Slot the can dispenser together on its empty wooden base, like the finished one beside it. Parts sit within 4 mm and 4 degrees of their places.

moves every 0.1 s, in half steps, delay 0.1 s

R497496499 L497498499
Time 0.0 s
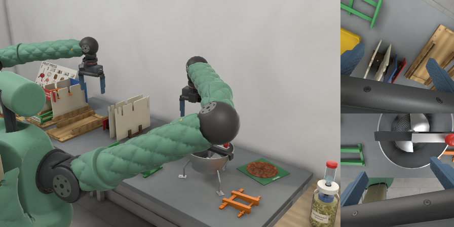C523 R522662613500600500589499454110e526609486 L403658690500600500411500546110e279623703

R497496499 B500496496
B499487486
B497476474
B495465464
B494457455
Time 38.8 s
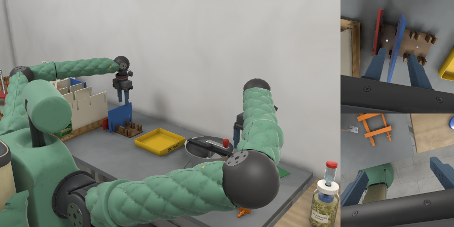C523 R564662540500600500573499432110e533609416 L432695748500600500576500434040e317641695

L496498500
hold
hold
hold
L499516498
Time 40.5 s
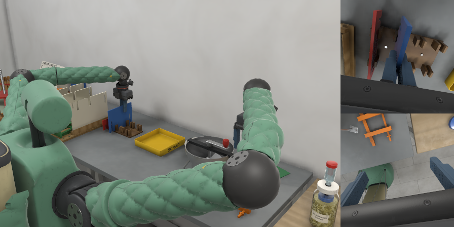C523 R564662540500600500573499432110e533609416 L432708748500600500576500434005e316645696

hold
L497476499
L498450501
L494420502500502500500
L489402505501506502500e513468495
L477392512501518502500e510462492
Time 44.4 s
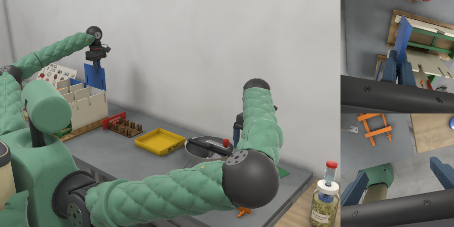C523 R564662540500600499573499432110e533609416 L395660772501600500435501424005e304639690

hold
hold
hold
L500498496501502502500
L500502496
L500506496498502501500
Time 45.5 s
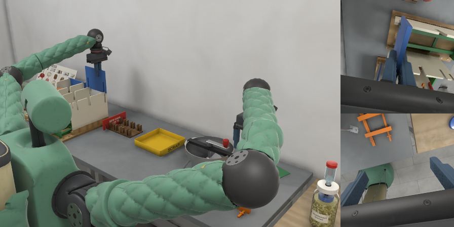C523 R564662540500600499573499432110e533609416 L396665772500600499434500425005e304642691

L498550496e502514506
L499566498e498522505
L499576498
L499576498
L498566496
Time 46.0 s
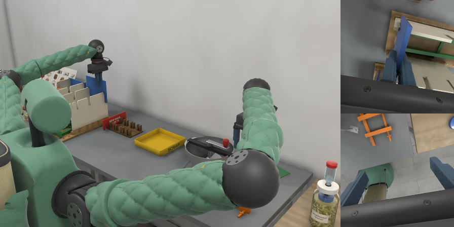C523 R564662540500600499573499432110e533609416 L396680772500600499434500425005e301646691

L498554496
L500534496
L501520497
L501510497
L498502496
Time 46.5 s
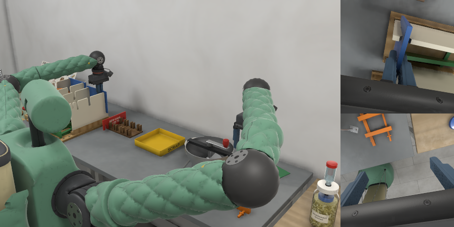C523 R564662540500600499573499432110e533609416 L396694772500600499434500425005e299651691

L498498496
hold
hold
hold
L501498497500500500520
L501496497
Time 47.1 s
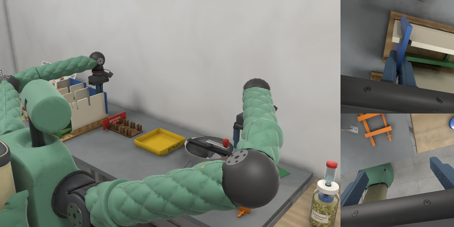C523 R564662540500600499573499432110e533609416 L396695772500600500434500425005e299652691

hold
hold
hold
hold
hold
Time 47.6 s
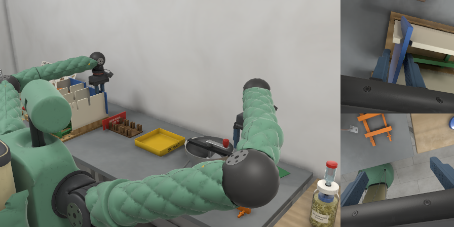C523 R564662540500600499573499432110e533609416 L396695772500600499434500425025e299652691

hold
L498472496e514486503
L498446496e518476501
L503418497500498500500
L507404495500494500500
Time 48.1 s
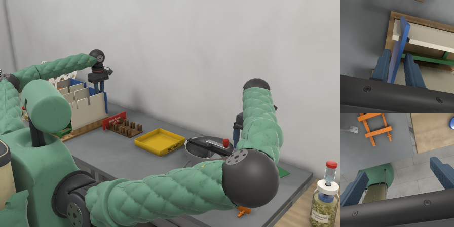C523 R564662540500600499573499432110e533609416 L396688771500600499434500425025e300648691

L514418492502486499500
L517452489501478502500
L518472491501476502500
L518482491500476500500
L515490490500474500500
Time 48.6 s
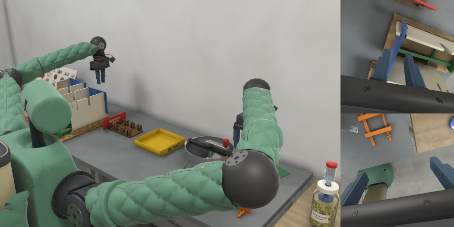C523 R564662540500600499573499432110e533609416 L400673770500600500447500415025e304643691

L515492490500474500514e521488504
L516498491500474500500
L518502491502472499500
L516508491500472500500
L516510491500470500500
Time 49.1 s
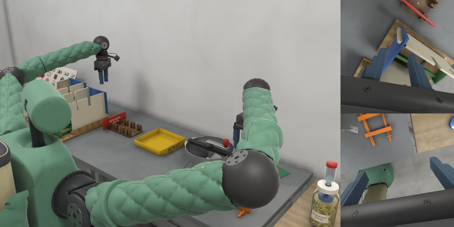C523 R564662540500600499573499432110e533609416 L405673768500600500471500404039e307642692

L517512489500468500500
L517514489500466500500
L520514490500464500500
L520516490502462499500e519496505
L519520488502462499500e519496505
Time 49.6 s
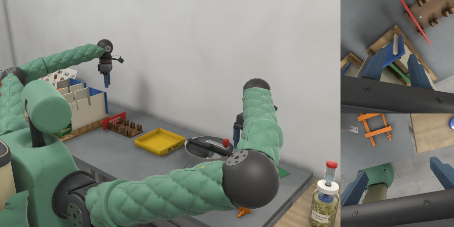C523 R564662540500600499573499432110e533609416 L409677766500600500499500400039e308642693

L519522488500462500500e519500505
L521524489500462500500
L521528489500462500500
L521532489500462500500
L521534489500462500500
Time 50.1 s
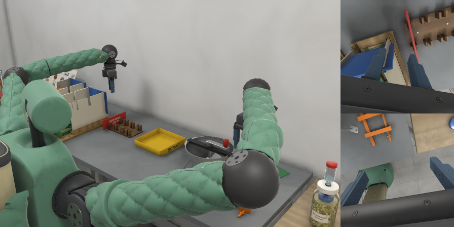C523 R564662540500600499573499432110e533609416 L415684764500600500535500406039e311642693

L521534489501464497500
L523538487501462497500
L524548486500462500500e527504508
L527558487500464500500
L520564490500474500500
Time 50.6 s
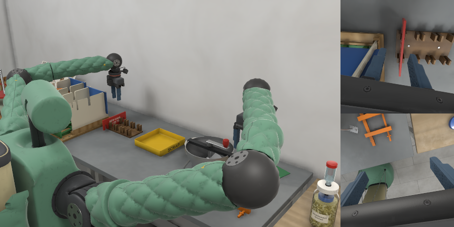C523 R564662540500600499573499432110e533609416 L422696761500600500566500425039e314644695

L510566494500484500500
L505552496
L501530497
L498510496
hold
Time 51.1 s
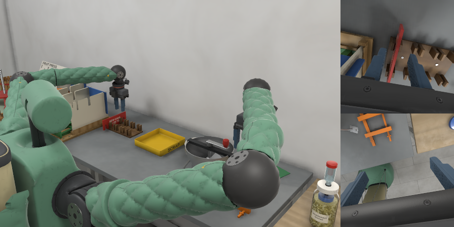C523 R564662540500600499573499432110e533609416 L425711760500600500576500435039e315649696

L499496498
hold
hold
hold
L497498499
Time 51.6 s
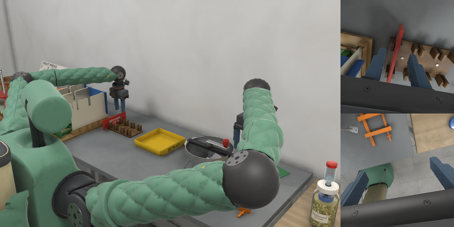C523 R564662540500600499573499432110e533609416 L425712760500600500575500434039e315649696

hold
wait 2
L498510501
L498526501
L497538499e515506505
L499538498e517506506
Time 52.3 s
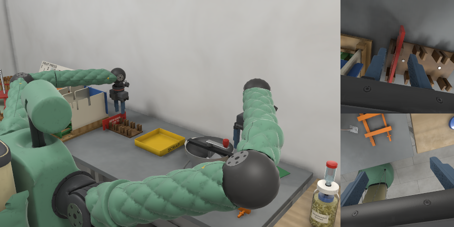C523 R564662540500600500573499432110e533609416 L425716760500600500575500434039e315650696

L499526498e516512507
L499514498500500500460
L499504498
L499500498
hold
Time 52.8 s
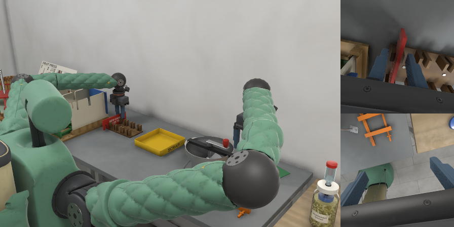C523 R564662540500600499573499432110e533609416 L425722760500600500576500434021e316652697

hold
hold
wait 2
L497476499
L497452499
L497420497
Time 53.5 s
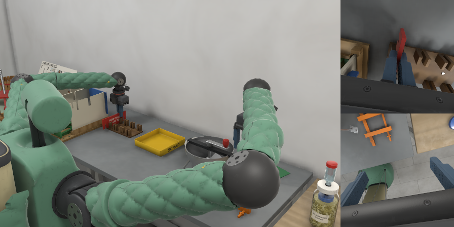C523 R564662540500600499573499432110e533609416 L425719760500600500575500434005e316651697

L494402496e511466495
L485392491500506500500
L476392484500514500500
L466400479500520500500
L459400478500524500500
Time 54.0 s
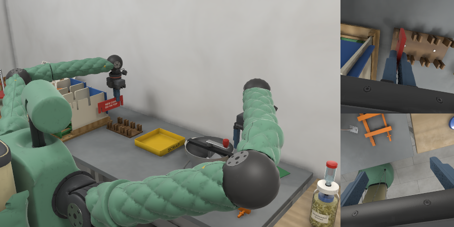C523 R564662540500600500573499432110e533609416 L420690757501600500569500428005e310643693

L456406477501526502500e480476487
L455412475501528502500
L455432475498532501500
L453456474498534501500
L453478476500536500500
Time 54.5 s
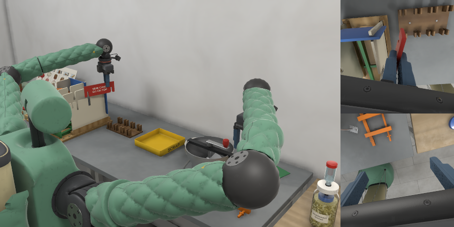C523 R564662540500600500573499432110e533609416 L408671751500600500546500411005e300641689

L453488476500536500500
L455492473498536501500
L457494474498536501500
L458494476500536500500e469508487
L455492475500538500500e469510487
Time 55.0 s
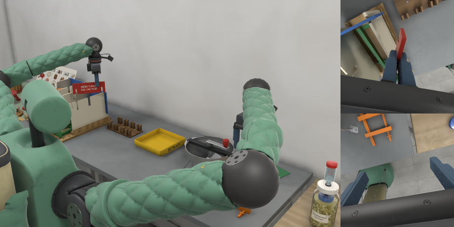C523 R564662540500600499573499432110e533609416 L397670745500600500517500401005e291645686

L457492474500536500500
L455494475500536500500
L455494475501536502500
L455494475501536502500
L455494473498538501500
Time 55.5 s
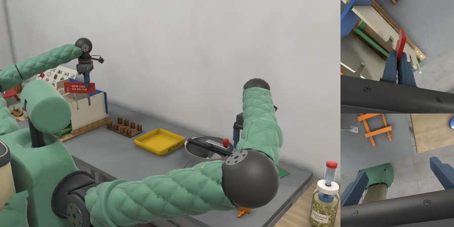C523 R564662540500600499573499432110e533609417 L384669738500600501479501402005e278652681

L455494473498536501500
L452492472500536500500
L449492471500536500500
L449492469500534500500
L449496471500532500500
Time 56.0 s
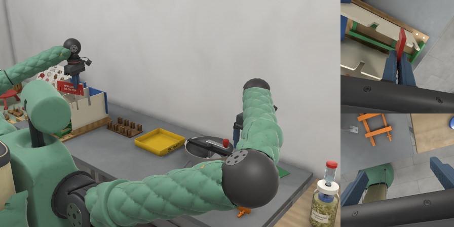C523 R564662540500600499573499432110e533609417 L371668731501600500447501415005e268660675

L455506473501526502500
L463518478499520503500
L480522487498512501500
L493518494500504500500
L498508496
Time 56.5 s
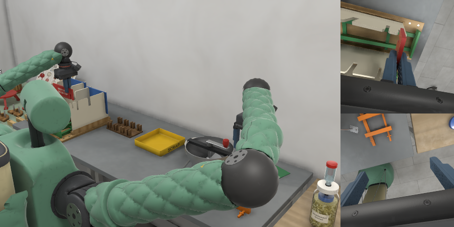C523 R564662540500600499573499432110e533609417 L363672727500600500434500425005e262666671

L501500497
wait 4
L500496496
hold
hold
hold
L501504497
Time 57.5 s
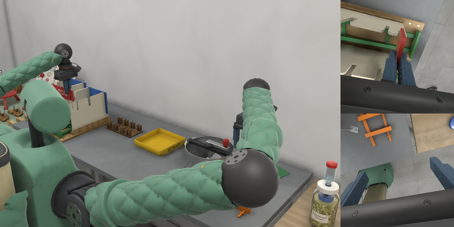C523 R564662540500600499573499432110e533609417 L363673727500600500435500424005e261667671

L503514497
L501520497
L501520497
L500524496
L498530496
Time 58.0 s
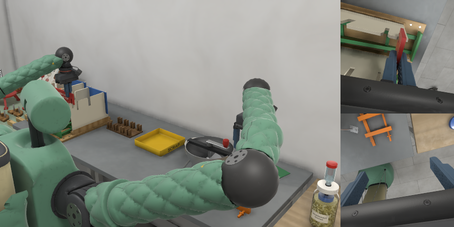C523 R564662540500600499573499432110e533609417 L364678727500600500435500424005e261668670

L498540496
L498544496
L499538498
L501524497500500500500
L501512497
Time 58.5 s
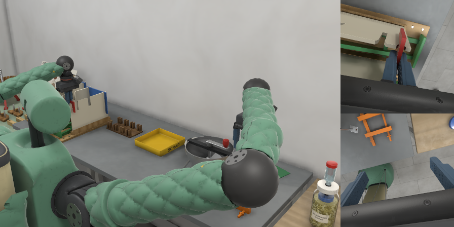C523 R564662540500600499573499432110e533609417 L363689727500600500435500424005e258672668

L500504496
L500500496
hold
L499500498
hold
L499500498500500500519
L499498498
